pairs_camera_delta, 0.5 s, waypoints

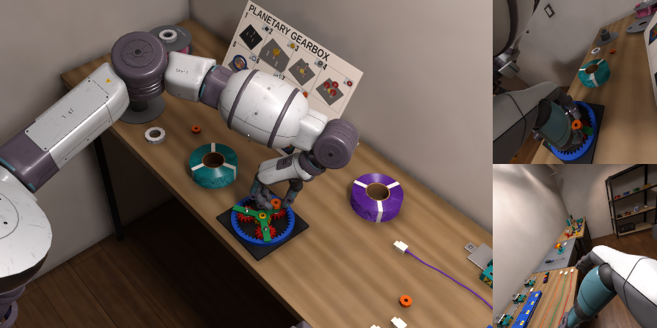R 215 366 854, 65 12 75, 54 62 -57, 119, tips 21 -14 152, 30 130 154, 6 130 155. L 72 87 1416, 0 70 72, 99 9 -8, 19, tips 22 -38 153, 34 -79 155, 8 -76 154. Base. Camera 1143, 0 -69 -72

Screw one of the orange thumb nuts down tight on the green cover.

R: position x=+0 y=+0 z=+0 thumb thumb_x=+0 thumb_y=+0 thumb_z=+0 middle middle_x=+0 middle_y=+0 middle_z=+0 | L: position x=+0 y=-3 z=+2 rotation rx=+0.2 ry=-42.5 rz=-44.2 grip=+12 thumb thumb_x=+0 thumb_y=+6 thumb_z=+0 index index_x=+0 index_y=-5 index_z=+0 middle middle_x=+1 middle_y=-8 middle_z=+1 | base forward=+0 left=+0 turn_left=+0.0
